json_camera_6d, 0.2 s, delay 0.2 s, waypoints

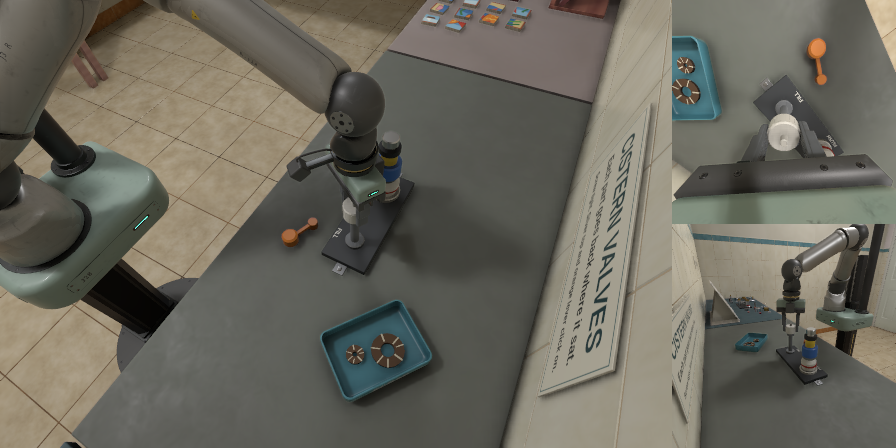R 33 -27 639, 5 55 83, -46 -73 51, 42. Camera 646, -4 -55 -83
{"arm": {"position": [0.033, -0.027, 0.639], "rotation": [-0.887, 0.407, -0.220, -0.460, -0.729, 0.507], "gripper": 0.042}}

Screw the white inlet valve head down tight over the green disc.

{"arm": {"position": [0.033, -0.027, 0.640], "rotation": [-0.956, 0.266, -0.124, -0.290, -0.791, 0.539], "gripper": 0.032}}
